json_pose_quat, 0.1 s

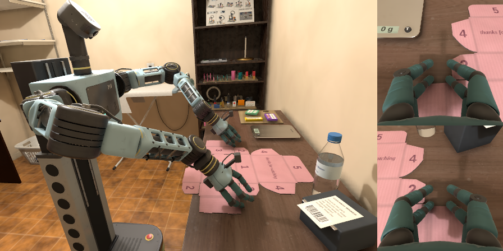R 626 -198 827, 70 1 -72, 1 -100 0, 24, tips 19 -20 131, 19 20 131, -19 20 131, -19 -21 131. L 622 200 827, 69 0 -72, -1 -100 0, 24, tips 19 20 131, 19 -20 131, -19 -20 131, -19 19 131. Base. Camera 566 -741 1270, -16 92 -36, 99 15 -7
{"right": {"position": [0.626, -0.198, 0.827], "rotation": [0.002, -0.927, -0.005, -0.376], "gripper": 0.024, "thumb": [0.019, -0.020, 0.131], "index": [0.019, 0.020, 0.131], "middle": [-0.019, 0.020, 0.131], "ring": [-0.019, -0.021, 0.131]}, "left": {"position": [0.622, 0.200, 0.827], "rotation": [0.001, 0.928, -0.003, 0.374], "gripper": 0.024, "thumb": [0.019, 0.020, 0.131], "index": [0.019, -0.020, 0.131], "middle": [-0.019, -0.020, 0.131], "ring": [-0.019, 0.019, 0.131]}, "base": [0.000, 0.000, 0.000]}

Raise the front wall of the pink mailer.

{"right": {"position": [0.622, -0.198, 0.826], "rotation": [0.000, -0.927, 0.000, -0.375], "gripper": 0.025, "thumb": [0.019, -0.021, 0.131], "index": [0.019, 0.021, 0.131], "ring": [-0.019, -0.020, 0.131]}, "left": {"position": [0.622, 0.199, 0.825], "rotation": [0.001, 0.928, -0.002, 0.373], "index": [0.019, -0.020, 0.132], "middle": [-0.019, -0.020, 0.132], "ring": [-0.019, 0.023, 0.131]}}
